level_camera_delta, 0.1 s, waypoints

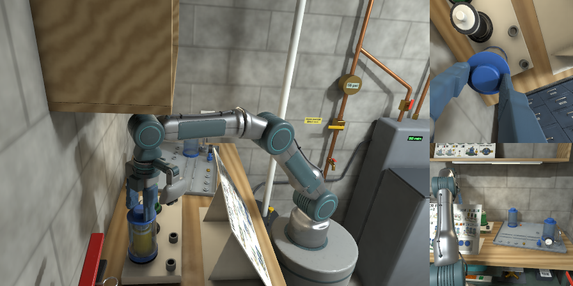R -146 525 638, -1 100 -1, 81 0 -59, 53. Base. Camera 720, 3 42 91, 100 -7 0

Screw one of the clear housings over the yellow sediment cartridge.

R505500518501418500500 B501501500
